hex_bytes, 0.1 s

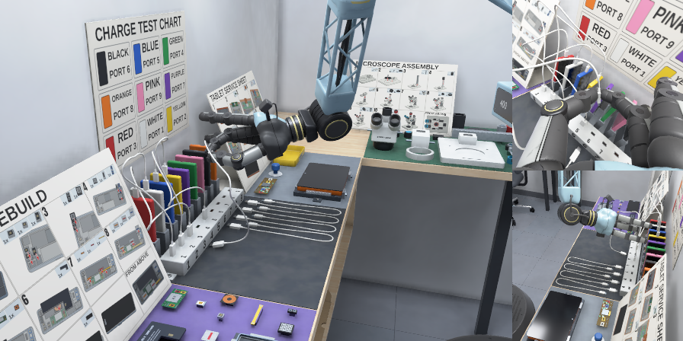R -90 368 1065, -95 27 -13, -23 -34 91, 0, tips 0 -10 174, 30 107 171, 0 13 177, -30 94 176. Base. Camera 574, 0 36 93, 100 -1 0

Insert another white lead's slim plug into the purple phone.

80981182173E8448B4FFF800800800800800800800800800800800800800800800
